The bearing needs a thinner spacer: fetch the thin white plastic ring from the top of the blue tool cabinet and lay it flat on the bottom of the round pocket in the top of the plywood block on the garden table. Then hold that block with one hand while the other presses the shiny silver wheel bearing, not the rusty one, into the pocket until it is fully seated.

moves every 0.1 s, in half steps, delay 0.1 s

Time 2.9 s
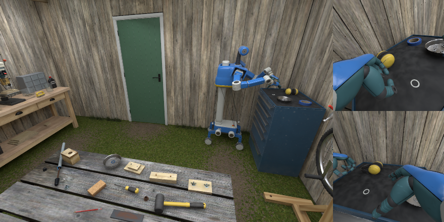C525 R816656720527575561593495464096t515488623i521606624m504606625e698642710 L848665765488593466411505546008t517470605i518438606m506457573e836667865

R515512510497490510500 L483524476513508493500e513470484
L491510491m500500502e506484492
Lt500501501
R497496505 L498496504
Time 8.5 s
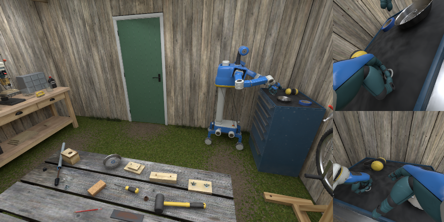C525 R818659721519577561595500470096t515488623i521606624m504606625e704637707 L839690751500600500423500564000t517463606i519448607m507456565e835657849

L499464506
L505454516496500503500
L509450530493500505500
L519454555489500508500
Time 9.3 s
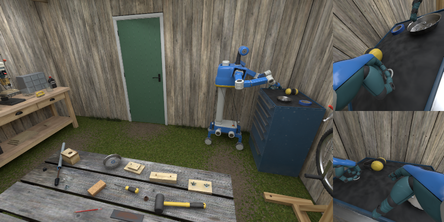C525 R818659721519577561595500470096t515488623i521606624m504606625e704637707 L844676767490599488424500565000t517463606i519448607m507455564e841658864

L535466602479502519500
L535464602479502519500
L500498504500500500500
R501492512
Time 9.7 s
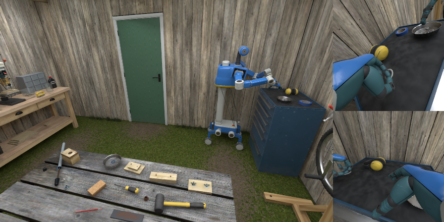C525 R818659720519576561595500470096t515488623i521606624m504606625e704638706 L847672776483597480424500565000t517462606i519448607m507455564e843661880

hold
hold
hold
L503484481495498504500
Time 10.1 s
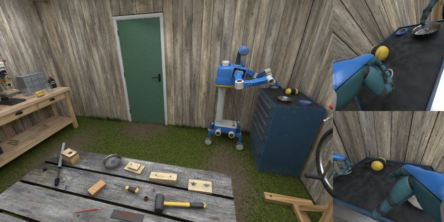C525 R818659721519577561595500470096t515488623i521606624m504606625e704637707 L848672777483596480424500565000t517462606i519448607m507455564e843661880

L508472454488496510500
L509464435481496515500
L508464432476494521500
L508468441473494522500
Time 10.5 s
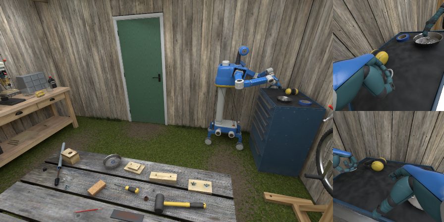C525 R818659722519577561595500470096t515488623i521606624m504606625e704637707 L849667768476592471423500564000t517462606i519448607m507455564e842660874

L507474456475492518500
L505484478483496511500
L500492496493498505500
hold
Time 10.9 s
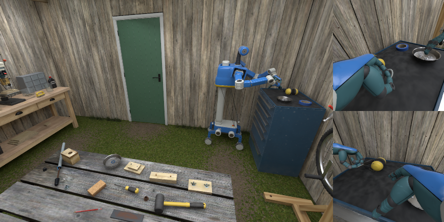C525 R818659721519577561595500470096t515488623i521606624m504606625e704638707 L850662759467584457421500561000t517462606i519448607m507455564e840663868

L498498504
hold
B500499499
B499496497
B497491494
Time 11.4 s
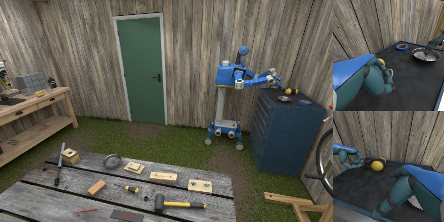C525 R818659721519577561595500470096t515488623i521606624m504606625e704637707 L850662759467584457421500561000t517462606i519448607m507455564e840663868

B495486491
B494481488
B493476485
B491472481
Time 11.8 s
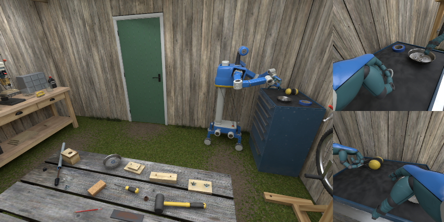C525 R812658715521577560594500467096t515488623i521606624m504606625e697638703 L845662752465584458422500563000t517462606i519448607m507455564e837663860

B490468478
B488463476
B487459474
B485456471
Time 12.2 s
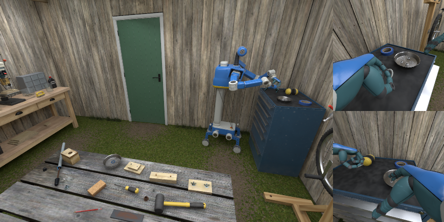C525 R795659699525577559592500461096t515488623i521606624m504606625e679638694 L830662733463584460426500568000t517462606i519448607m507455564e829663842

B484452467
B483449466
B482445464
B481442462
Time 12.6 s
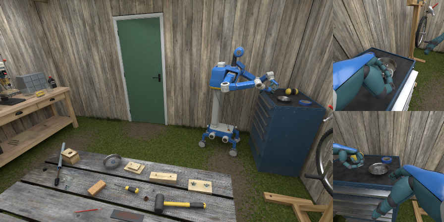C525 R767659676530577556588500453096t515488623i521606624m504606625e652638683 L805662707459584464433500574000t517462606i519448607m507455564e815663816

B479439459
B478438458
B478436457
B478434456
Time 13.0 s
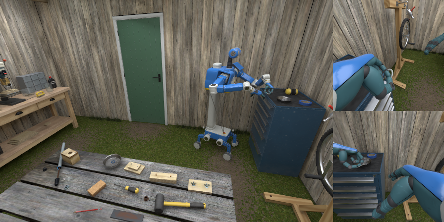C525 R729659652537577552582500442096t515488623i521606624m504606625e615638672 L771663678455584469443499582000t517462606i519448607m507455564e794663785

B476431454
B476431454
B476430453
B476431454
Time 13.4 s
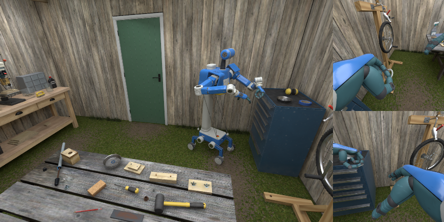C525 R683659630544577547573500432096t515488623i521606624m504606625e573638666 L728663650451584476455499589000t517462606i519448607m507455564e766663753

B475430453
B476430453
B476430453
B476431454
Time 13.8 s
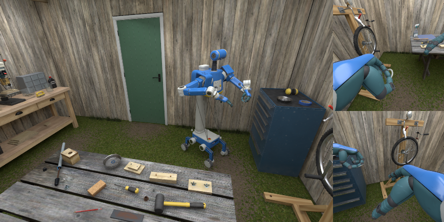C525 R633659615550577540562500422096t515488623i521606624m504606625e529638666 L680663628449584483468499595000t517462606i519448607m507455564e732663724

B476432455
B477433455
B478435456
B479437458
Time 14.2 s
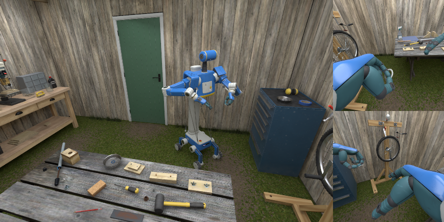C525 R582659606555577533551500414096t515488623i521606624m504606625e487638672 L631663613447584490481499598000t517462606i519448607m507455564e696663702

B479439459
B480442462
B481445463
B483448465
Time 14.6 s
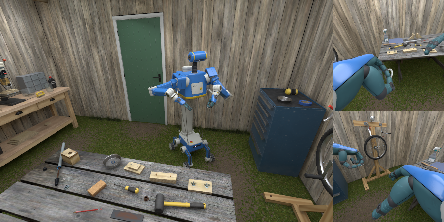C525 R536659605559577526540500408096t515488623i521606624m504606625e450637682 L585663606446584497493499600000t517462606i519448607m507455564e661663686

B484451467
B485454470
B487459473
B488463475
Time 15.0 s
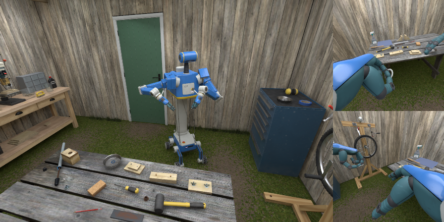C525 R499659609561577520531500405096t515488623i521606624m504606625e421637693 L548662604446584502503499600000t517462606i519448607m507455564e632663676

B489467478
B491471481
B492476484
B494481487
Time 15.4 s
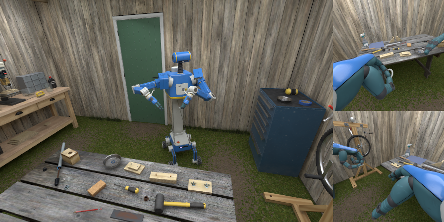C525 R474659613562577515524500403096t515488623i521606624m504606625e402637702 L523662605446584506510500599000t517462606i519448607m507455564e611663671

B495485490
B497489493
hold
B501498498
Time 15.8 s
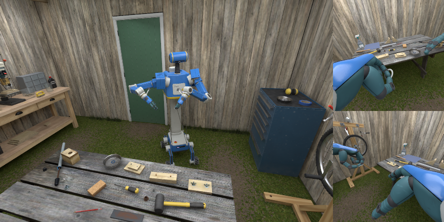C525 R463659616563577513521500402096t515488623i521606624m504606625e394637707 L511662606446584508513500599000t517462606i519448607m507455564e602663669

B503497498
B506493496
B510488494
B513483491
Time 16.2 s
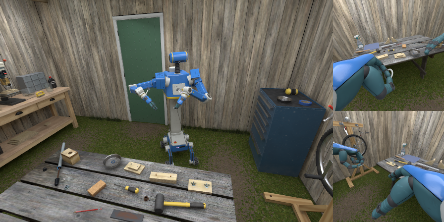C525 R462658615562577513520500402096t515488623i521606624m504606625e392637707 L510662605446584508514500599000t517462606i519448607m507455564e599663667

B516479489
B519476486
B522473484
B525470483
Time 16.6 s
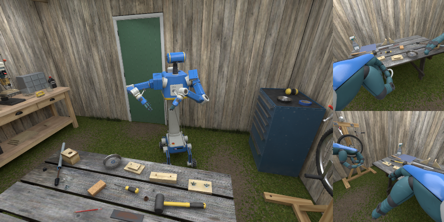C525 R449659609563577511517500401096t515488623i521606624m504606625e383638703 L497662597447584510518500598000t517462606i519448607m507455564e589663656

B528466481
B531463478
B533459477
B535456475
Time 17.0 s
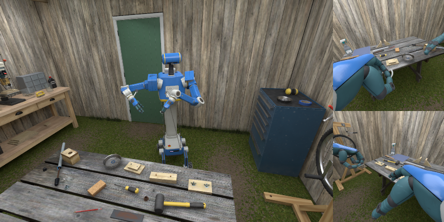C525 R429658599564577507511500401096t515488623i521606624m504606625e369638697 L476662585447584513523500597000t517462606i519448607m507455564e571663639

B537453474
B539451472
B541449471
B542448471
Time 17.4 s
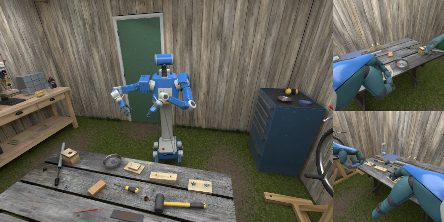C525 R400658588564577502503500400096t515488623i521606624m504606625e348638691 L446662570448584517531500595000t517462606i519448607m507455564e545663616

B543446470
B544444468
B545443467
B545443468
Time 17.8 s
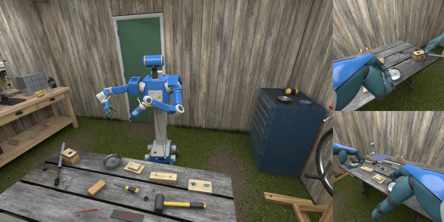C525 R366658578564577496494500400096t515488623i521606624m504606625e323638685 L409662556450584522540500592000t517462606i519448607m507455564e512663592

B546442467
B547441467
B546441467
B546442467
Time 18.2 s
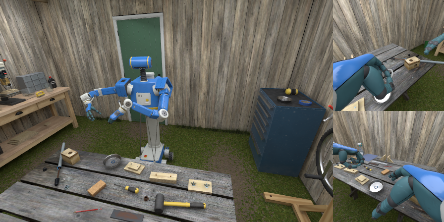C525 R327659571563577490484500401096t515488623i521606624m504606625e296638682 L369662545453584527549500587000t517462606i519448607m507455564e475663571

B545444468
B544444468
B543444469
B543446470
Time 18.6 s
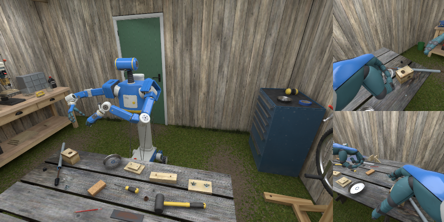C525 R289659568562577483474500403096t515488623i521606624m504606625e269638681 L327663537456584531557499582000t517462606i519448607m507455564e436663553

B542448471
B540450472
B538452473
B536455474
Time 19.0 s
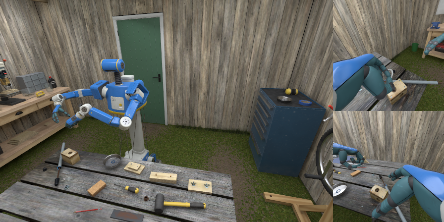C525 R254659568560577478466500406096t515488623i521606624m504606625e244638683 L290663534459584535564499577000t517462606i519448607m507455564e400663540

B533459476
B531462478
B529464480
B526468482
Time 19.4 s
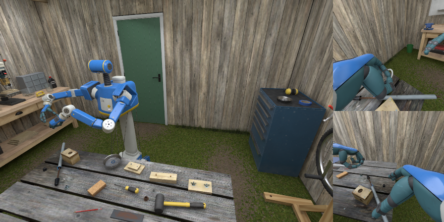C525 R226659571559577474459500409096t515488623i521606624m504606625e224637686 L259663535461584538570499572000t517462606i519448607m507455564e369663532

B523471483
B520475485
B517479488
B514483490
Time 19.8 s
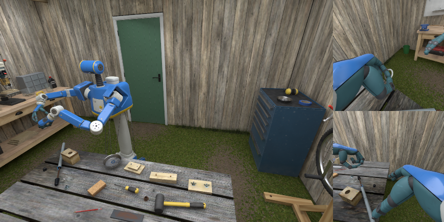C525 R206659574557577471454500411096t515488623i521606624m504606625e211637689 L237663536463584540573499568000t517462606i519448607m507455564e347663528

B511487492
B508491495
B505495497
hold
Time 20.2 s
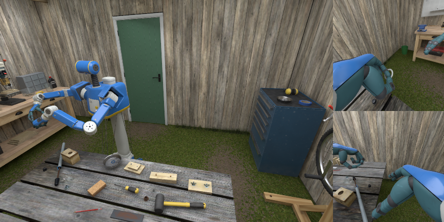C525 R197659576557577469452500412096t515488623i521606624m504606625e204637690 L227663537464584541575499566000t517462606i519448607m507455564e337663526

hold
hold
hold
hold
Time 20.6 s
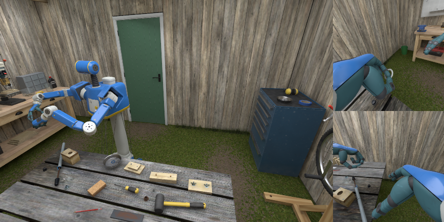C525 R197659576556577469452500412096t515488623i521606624m504606625e204637691 L227662537464584541575500566000t517462606i519448607m507455564e336663526

hold
R523514487 L526502493
R546532472 L554508483500502500500
R566546460 L576512472
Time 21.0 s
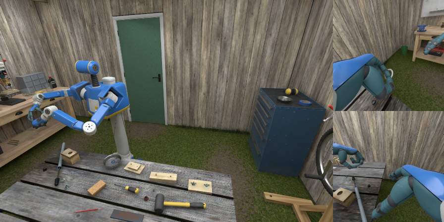C525 R197660575556577469452500412096t515488623i521606624m504606625e203638690 L228663537464584541575500566000t517462606i519448607m507455564e337663526

R574552453 L587514466500504500500
R579558448 L594516466
R579562447500498500500 L596518466498504499500
R579562448 L594518466
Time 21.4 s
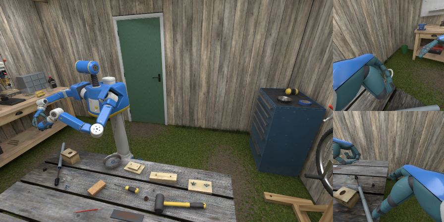C525 R211671566556577470452500412096t515488623i521606624m504606625e201639685 L244666531465584541576500565000t517462606i519448607m507455564e353668524

R579562448 L594516466500504500500
R579564448 L597516465500504500500
R579562448 L597516465
R579562448 L592516466499504497500
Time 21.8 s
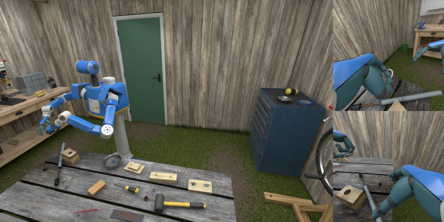C525 R227684555557577470453501412096t515488623i521606624m504606625e199651674 L263670523466584541578500563000t517462606i519448607m507455564e372671525

R580566449 L588516469
R577568452 L577514472
R573568454500498500500 L568512477500502500500
R565564462 L555508481
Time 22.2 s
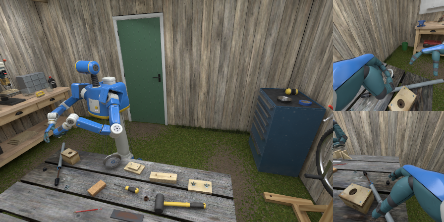C525 R242698544557577470453500412096t515488623i521606624m504606625e205669662 L280674517467585542579500562000t517462606i519448607m507455564e388672528

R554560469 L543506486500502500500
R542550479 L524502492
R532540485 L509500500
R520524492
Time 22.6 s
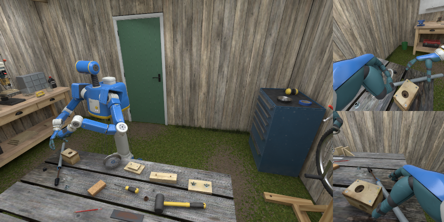C525 R254710537557577471454501411096t515488623i521606624m504606625e213681654 L289675514468585542579500561000t517462606i519448607m507455564e396671531

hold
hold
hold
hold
